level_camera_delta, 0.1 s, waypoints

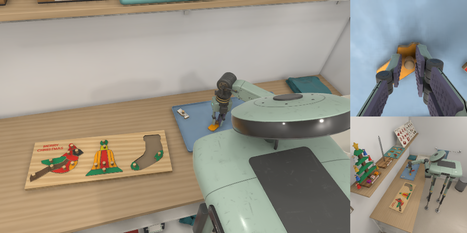R 261 946 900, 0 100 0, 99 0 15, 19. Base. Camera 976, 4 72 70, 100 -6 0

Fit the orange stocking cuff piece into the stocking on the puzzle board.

R500501500500500500489 B500500500
